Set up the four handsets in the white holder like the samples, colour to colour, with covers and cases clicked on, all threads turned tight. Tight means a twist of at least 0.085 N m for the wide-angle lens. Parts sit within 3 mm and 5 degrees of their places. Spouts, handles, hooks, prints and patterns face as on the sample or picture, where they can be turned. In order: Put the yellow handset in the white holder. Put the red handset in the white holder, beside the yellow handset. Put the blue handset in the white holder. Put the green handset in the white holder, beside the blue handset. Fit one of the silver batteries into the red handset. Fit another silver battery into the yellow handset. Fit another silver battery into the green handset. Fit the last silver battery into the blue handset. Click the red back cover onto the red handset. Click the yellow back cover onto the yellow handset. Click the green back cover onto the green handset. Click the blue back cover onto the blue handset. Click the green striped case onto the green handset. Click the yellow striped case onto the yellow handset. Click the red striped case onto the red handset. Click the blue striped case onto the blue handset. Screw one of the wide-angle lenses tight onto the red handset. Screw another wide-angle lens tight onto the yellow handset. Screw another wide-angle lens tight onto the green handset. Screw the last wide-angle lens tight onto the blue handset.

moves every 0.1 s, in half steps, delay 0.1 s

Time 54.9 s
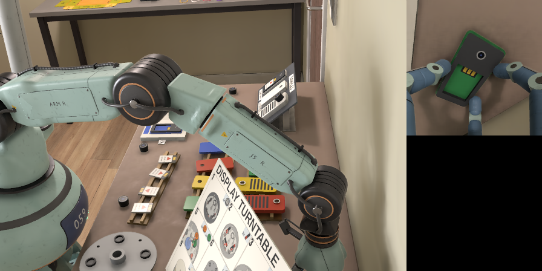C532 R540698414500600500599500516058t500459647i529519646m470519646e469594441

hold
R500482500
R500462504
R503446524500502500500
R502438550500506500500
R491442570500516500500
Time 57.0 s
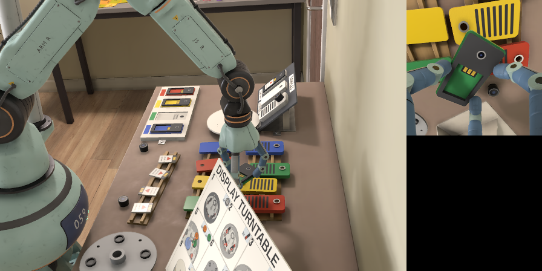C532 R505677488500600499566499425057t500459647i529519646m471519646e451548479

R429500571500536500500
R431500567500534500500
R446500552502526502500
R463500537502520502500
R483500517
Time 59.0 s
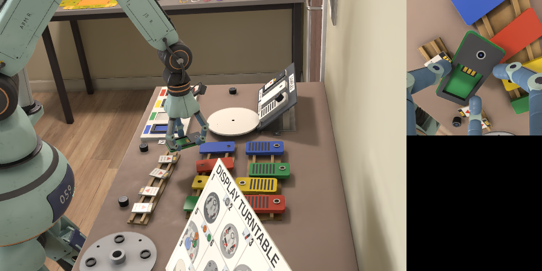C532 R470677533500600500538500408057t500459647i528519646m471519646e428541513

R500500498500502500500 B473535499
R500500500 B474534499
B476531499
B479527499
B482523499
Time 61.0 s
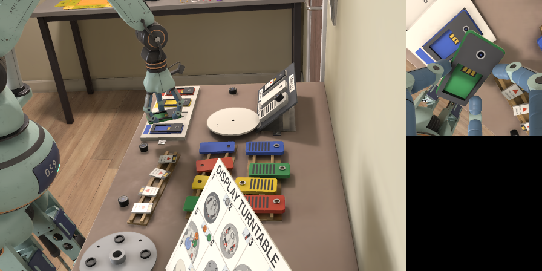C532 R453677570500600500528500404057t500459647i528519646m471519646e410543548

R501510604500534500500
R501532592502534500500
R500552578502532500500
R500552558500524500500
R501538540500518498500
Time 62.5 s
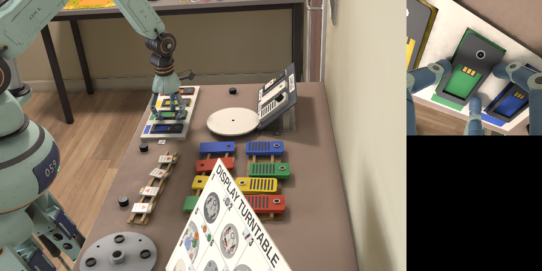C532 R453695601499600501488501401057t500459647i528518646m471519646e417560569

hold
Rt500504499i500497500m500497500
Rt500501500i499500500m499500500
Rt500498500i502501500m498501500
Rt500496500i504502500m496502500
Rt500490499i513507500m488506500
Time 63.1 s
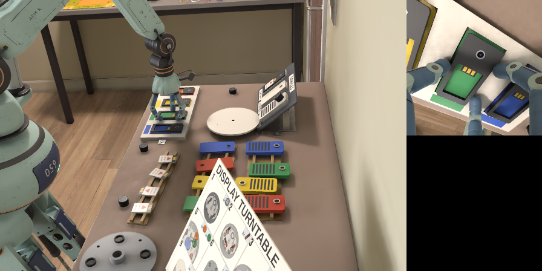C532 R453695601499600501488501401059t500457647i529519646m470519646e417560569

Rt500490500i516508501m488506501
Rt500496500i517508501
Ri513505500
R500498500t500502500i510504500m498500500
R500490500i506502500
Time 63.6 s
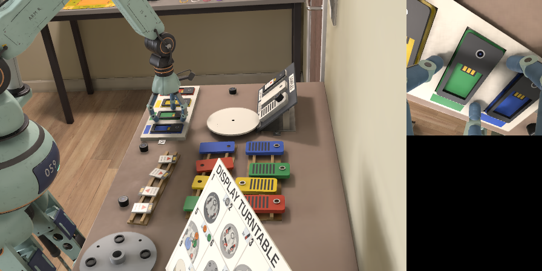C532 R453695601499600501488501401087t500449647i547527646m458525647e417560569

R500478500i498499501
R500470500i494497501
R500474502i494497500
R500488502i496498500
R500498500
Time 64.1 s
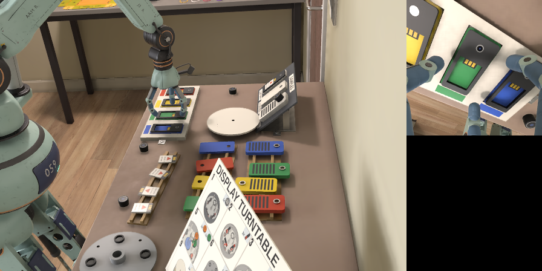C532 R453689601499600501488501401085t500450647i545526647m457525647e415557568

hold
Ri499500500
Rt500499500i501501500m498501500
Rt500491502i508505502m491505502
Rt500481502i518510502m482510502
Rt500476501i523513500m477513500
Rt500480499i519511498m481511498
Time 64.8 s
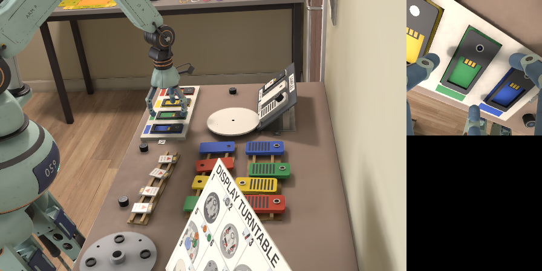C532 R453689601499600501488501401105t500440649i552530649m448530649e415556568

Rt500487498
Rt500493498
hold
Rt500499499
R498494492498496500500t500513500i489494500m510494500
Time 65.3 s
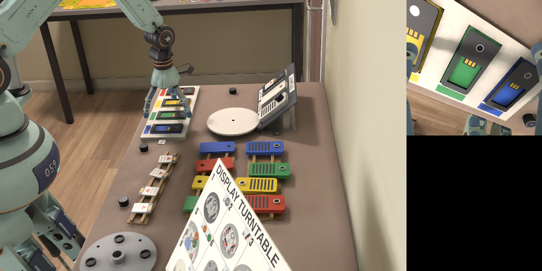C532 R453689601499600501488501401142t500418647i571541647m429541647e415556568

R497486476498490500500
R495478454500484500500t500511499i492495499m508495499
R494468432500476500500t500506499i492496499m508495499
R492464418500470500500t500505500i491495500m509495500
R491466408500468500500t500505500i491495500m510495500
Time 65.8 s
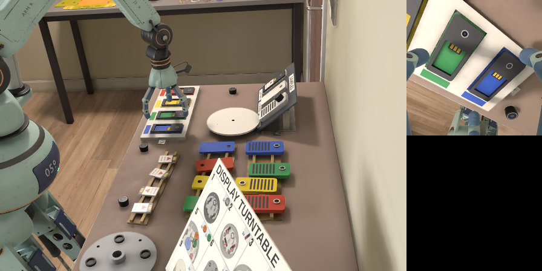C532 R453685594499600500498500400121t500432647i560534647m440534647e413551562

R489474406500468500500t500506500i490494500m510494500
R489484404500466500500t500507500i491494500m510494500
R489492402498466500500t500508500i490494500m510494500
R491498400498468500500t500508500i490494498m510494497
R491500400498466500500t500508500i490494493m510494492
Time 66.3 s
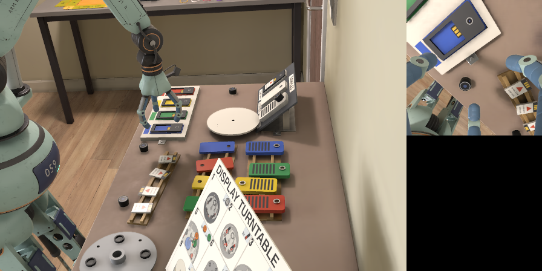C532 R450678566500600501532501405089t500443647i544525647m457525647e409541546

R489500400498466500500t500508500i490494489m511494488
R489500402498468500500t500510498i490494488m510495489
R489500402500468500500t500512493i496498494m504498494
R489500402500466500500t500512490i496498497m503498498
R489500400498466500500t500512490i500501500m499500500
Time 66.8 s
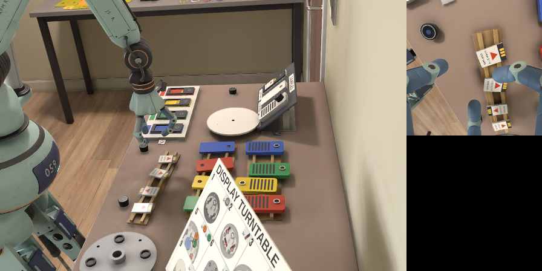C532 R447678538500600501559501420054t500458644i528516634m473516633e408538532

R489500400498466500500t500511497i492496495m507496496
R489502402498468500500t500497503i499499499m501500500
R489506402498466500500t500498499
R491514402498466500500t500500495
R491522406498466500500t500506496i493496497m507496497
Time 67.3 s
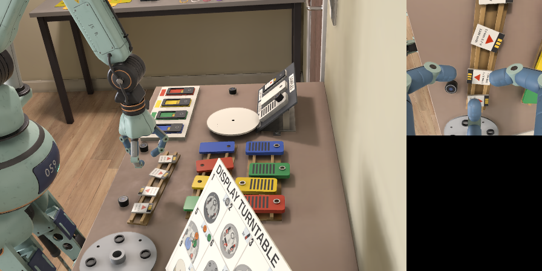C532 R444679510500600501582500442044t500467638i525514632m475515633e406538518

R491530410498468500500t500500499i501500500m499500500
R492530426498474500500t500500499i502501501
R494526446498480500500m496502501
R495516468498486500500
R498506486
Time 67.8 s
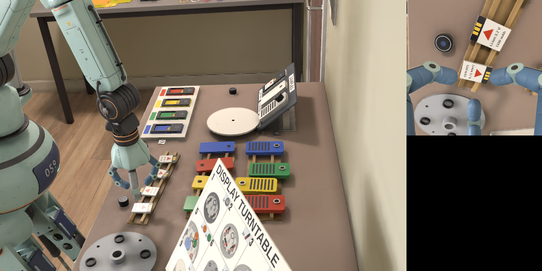C532 R442686489500600500594500466043t500470633i525514632m475515633e410544504

hold
hold
hold
R500516502
R500530502
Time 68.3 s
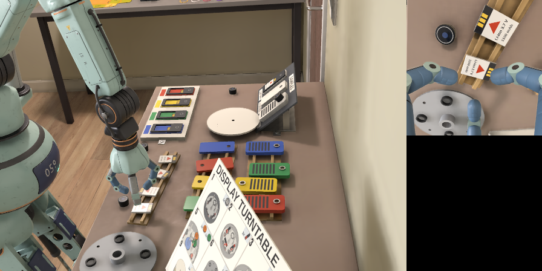C532 R442687487500600500595500468044t500470632i526515633m474515633e410545503

R500538502
R500538500
R498534500
R498526500
R500514500
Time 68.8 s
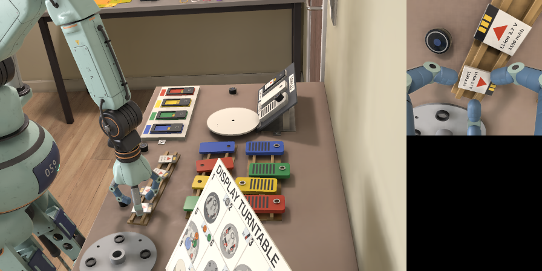C532 R442696487500600500595500468044t500470632i526515633m474515633e416552501

hold
Ri501501501
Rt500503500i496498501m505497500
Rt500509500i492496501m509494500
Rt500506500i492496501m506496500
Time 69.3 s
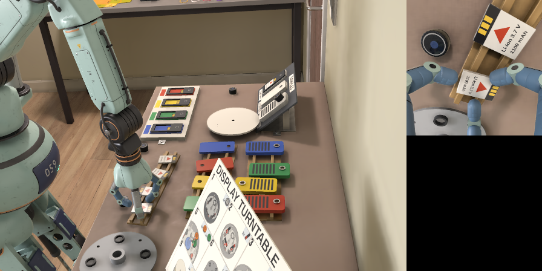C532 R442697487500600500595500468042t500471632i524514631m475515633e417553500

Rt500499500i497498501m499501499
Rt500499499i501501501m502499498
Rt500502498i499500499m506497497
Rt500503499
Ri498499499
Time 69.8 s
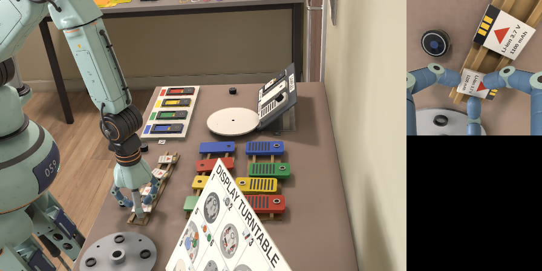C532 R442698487500600500595500468030t500475632i518510631m479512632e417553500

Rt500502500i498499500
Rm502499500
hold
Rt500502500i499499501m502499500
hold
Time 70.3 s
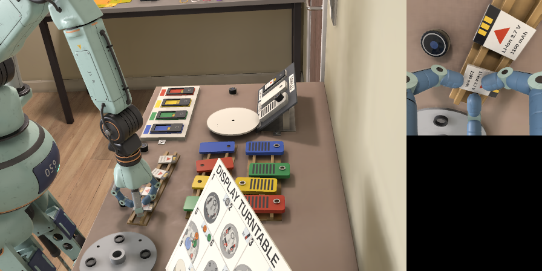C532 R442698487500600500595500468023t500477632i515509630m484509631e417553500

R500496502t500502499i499499500
R500480502t500502500i498499500m502499500
R500462506t500502500
R501450528500498500500t500501501i502501502m498501502
R504444556t500501501
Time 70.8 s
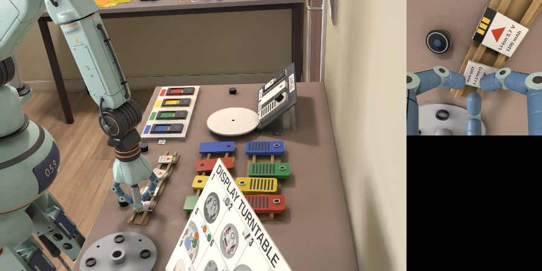C532 R442693488500600500595500468018t500480632i513508631m486508631e414550502

R508448580
R509454592
R506472568
R501490530
R500500504
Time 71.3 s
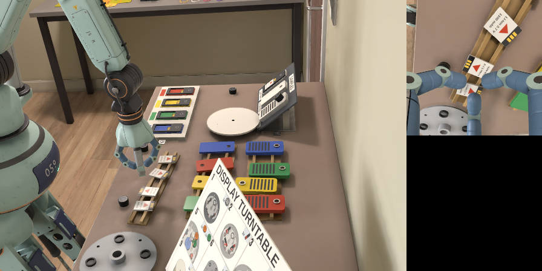C532 R443681507500600499595499469021t500481633i516509633m484509633e407539516

hold
R500500498t500496500i504502500m496502500
R499500482500496500500t500489500i510506500m490506500
R497502460500490500500
R498508436500484500500
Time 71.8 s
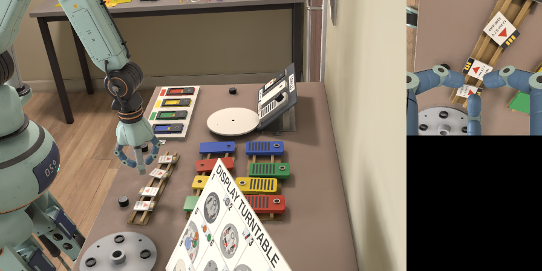C532 R443680506500600499595500470030t500476633i520511633m480511633e407539515

R498516422500480500500
R498524434500480500500
R497530458500486500500
R499522478500492500500
hold
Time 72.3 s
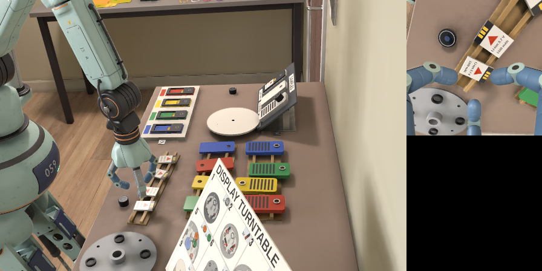C532 R443685490500600500599500485044t500470633i526515633m474515633e410544505

hold
hold
R500514500
R500530500
R502538500500498500500
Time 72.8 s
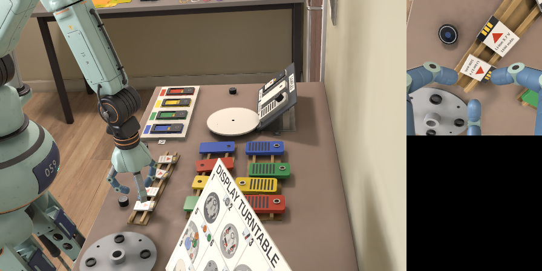C532 R443688489500600500599500487044t500470633i526515633m474515633e411546504

R502540500
R500534500
R498526500498500500500
R498516500
hold
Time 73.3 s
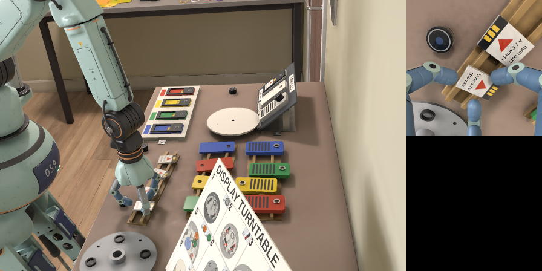C532 R443697489500600500599500488044t500470633i526515633m474515633e417553501

hold
Rt500503500i495497500m505497500
Rt500509500i491495500m509494500
Rt500506500i496497500m505497500
Rt500504500i500501499m500501499
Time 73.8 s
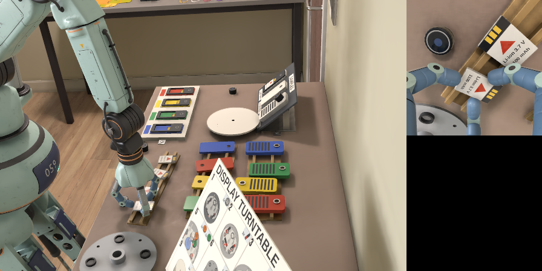C532 R443698489500600499599500488036t500475633i523512634m477512634e417553501

Rt500499499i496498497m505499497
Rt500500499i493497497m506497497
hold
Ri494498498
hold
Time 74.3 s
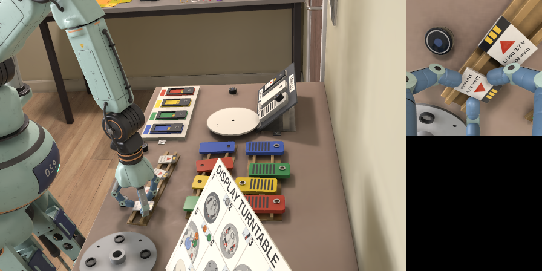C532 R443698489500600500599500488035t500475632i523512633m477512633e417553501

Rm507499497
hold
R500496502i494499497
R500480502
R502462506
R503448528
R504444556
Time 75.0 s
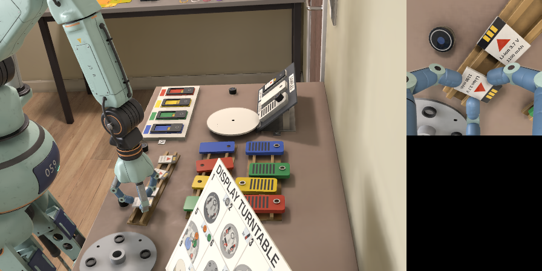C532 R443694489500600499599500488035t500475632i523512633m477512633e415550503

R508446578
R507454592
R507464598
R509474600502498500500
R509484602
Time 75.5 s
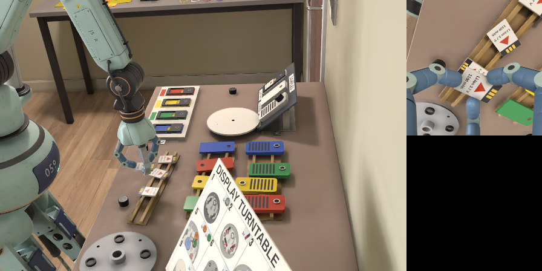C532 R444680511500600499599500488035t500475632i523512633m477512633e408539518

R509494604
R509498606
R509500606
R509502606
R509502604
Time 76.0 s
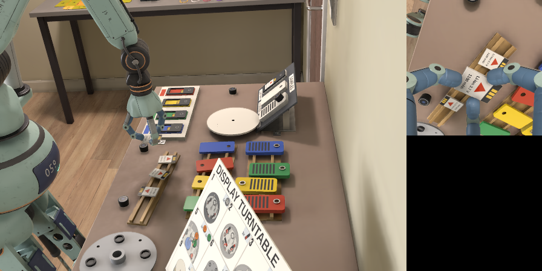C532 R446678539500600499599500489035t500475632i523512633m477512633e407538533

R509500606i493500497
R509500604
R507502604
R509500606
R509500604
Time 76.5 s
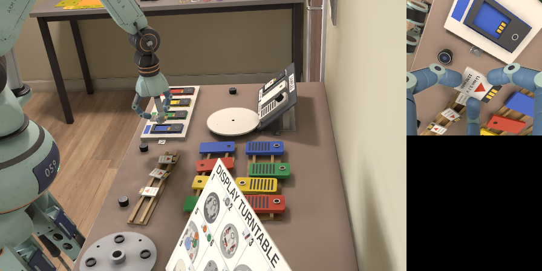C532 R449678569500600499599499489035t500475632i523512633m477512633e408541548

R509500606
R509500606
R507500604
R509500604
R509502604502498500500
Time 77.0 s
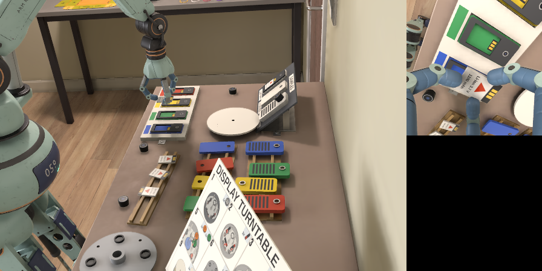C532 R451678598500600499599500489035t500475632i523512633m477512633e409548563

R507508602
R507514602
R509524602
R509534596
R507542592
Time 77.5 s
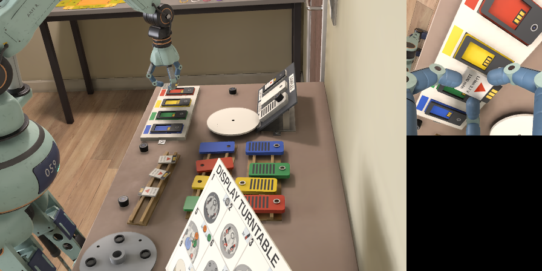C532 R453681626500600499599500489035t500475632i523512633m477512633e410560579

R507542586m507500497
R506534568
R503524546i494498497m506498497
R501512524
hold
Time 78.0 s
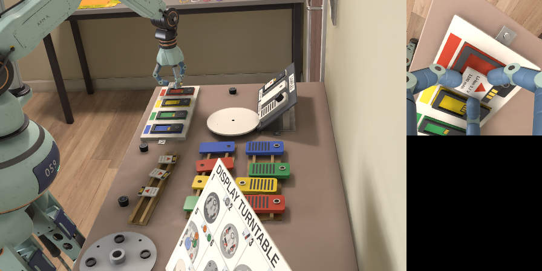C532 R454691647500600499599500489035t500476632i523512633m477512633e411577592

Rt500501499
R500500498
R500502500
R502514500500500504500
R502524498500498506500
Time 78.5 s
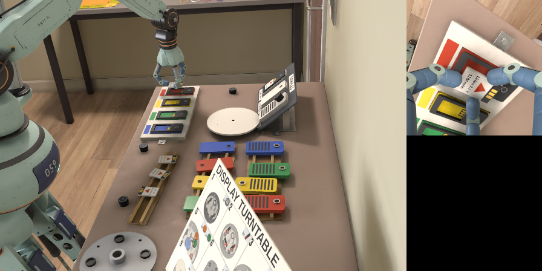C532 R454691648500600500599500489035t500475632i523512633m477511633e411578592

R502526498
R502518500
R500510500
hold
hold
